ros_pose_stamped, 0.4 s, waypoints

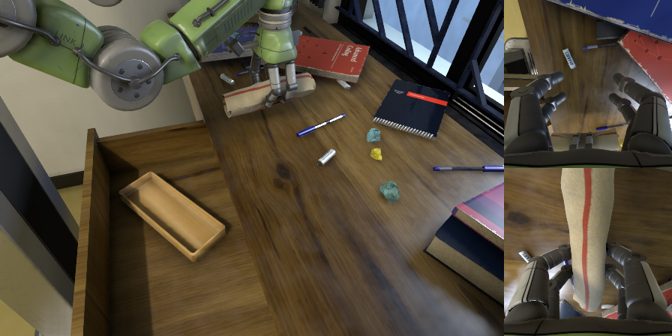R 493 -42 880, 1 0 -100, -16 99 0, 19, tips 18 -17 145, 18 18 146, -18 17 146, -18 -16 145. L 498 163 916, 0 0 -100, 100 0 0, 72, tips 18 44 147, 18 -44 147, -18 -44 147, -18 44 147. Base. Camera 265 -617 1256, 22 69 -69, 95 -30 0
right_pose: {position: {x: 0.4930, y: -0.0421, z: 0.8800}, orientation: {x: -0.081, y: 0.997, z: 0.001, w: 0.003}}
right_gripper: {position: 0.0188}
right_thumb: {thumb_x: 0.0184, thumb_y: -0.0173, thumb_z: 0.1454}
right_index: {index_x: 0.0184, index_y: 0.0175, index_z: 0.1458}
right_middle: {middle_x: -0.0184, middle_y: 0.0168, middle_z: 0.1456}
right_ring: {ring_x: -0.0184, ring_y: -0.0161, ring_z: 0.1455}
left_pose: {position: {x: 0.4978, y: 0.1633, z: 0.9158}, orientation: {x: 0.708, y: 0.706, z: -0.001, w: 0.001}}
left_gripper: {position: 0.0722}
left_thumb: {thumb_x: 0.0181, thumb_y: 0.0441, thumb_z: 0.1466}
left_index: {index_x: 0.0184, index_y: -0.0441, index_z: 0.1468}
left_middle: {middle_x: -0.0184, middle_y: -0.0436, middle_z: 0.1467}
left_ring: {ring_x: -0.0184, ring_y: 0.0436, ring_z: 0.1466}
base: {forward: 0.0000, left: 0.0000, turn_left: 0.000}

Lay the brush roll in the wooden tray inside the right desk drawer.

right_pose: {position: {x: 0.5001, y: -0.0703, z: 0.8829}, orientation: {x: 0.121, y: 0.993, z: 0.001, w: 0.000}}
right_gripper: {position: 0.0136}
right_thumb: {thumb_x: 0.0184, thumb_y: -0.0151, thumb_z: 0.1454}
right_index: {index_x: 0.0184, index_y: 0.0150, index_z: 0.1448}
right_middle: {middle_x: -0.0184, middle_y: 0.0147, middle_z: 0.1449}
right_ring: {ring_x: -0.0184, ring_y: -0.0140, ring_z: 0.1454}
left_pose: {position: {x: 0.4981, y: 0.1632, z: 0.9157}, orientation: {x: 0.708, y: 0.706, z: -0.001, w: 0.000}}
left_gripper: {position: 0.0719}
left_thumb: {thumb_x: 0.0181, thumb_y: 0.0435, thumb_z: 0.1466}
left_index: {index_x: 0.0184, index_y: -0.0436, index_z: 0.1468}
base: {forward: 0.0001, left: 0.0000, turn_left: 0.000}
